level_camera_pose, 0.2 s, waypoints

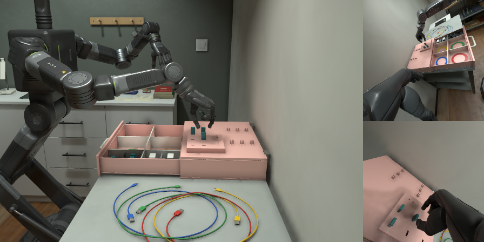R 81 364 1078, 6 100 0, 100 -6 -4, 14, tips 15 26 124, 15 68 125, 6 43 74, -10 40 66, -21 39 60. L -115 239 1584, 0 100 0, -53 0 85, 96, tips 15 12 123, 21 -106 124, 4 -106 125, -13 -107 122, -28 -104 102. Base. Camera 1324, 0 31 95, 100 0 0
R520591520506600500600494496014t500500500i500500500m500500500r500500500l500500500 L471560646500600500447500585096t500500500i500500500m500500500r500500500l500500500 B500500500

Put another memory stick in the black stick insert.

hold
